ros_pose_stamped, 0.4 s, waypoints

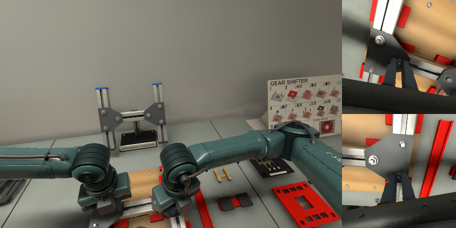R 291 -63 920, 0 0 -100, 31 -95 0, 12. L 323 106 919, 0 0 -100, 12 -99 0, 12. Base. Camera 115 -16 1382, 79 -15 -59, -18 -98 0
right_pose: {position: {x: 0.2914, y: -0.0633, z: 0.9202}, orientation: {x: 0.988, y: 0.156, z: -0.002, w: 0.001}}
right_gripper: {position: 0.0121}
left_pose: {position: {x: 0.3229, y: 0.1064, z: 0.9191}, orientation: {x: -0.998, y: -0.060, z: 0.002, w: 0.002}}
left_gripper: {position: 0.0121}
base: {forward: 0.0000, left: 0.0000, turn_left: 0.000}

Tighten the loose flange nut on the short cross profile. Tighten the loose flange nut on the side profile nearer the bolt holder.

right_pose: {position: {x: 0.2923, y: -0.0636, z: 0.9212}, orientation: {x: 0.972, y: -0.236, z: 0.001, w: -0.001}}
right_gripper: {position: 0.0000}
left_pose: {position: {x: 0.3229, y: 0.1064, z: 0.9191}, orientation: {x: -0.945, y: 0.326, z: -0.001, w: 0.000}}
left_gripper: {position: 0.0000}
base: {forward: -0.0001, left: 0.0000, turn_left: 0.000}
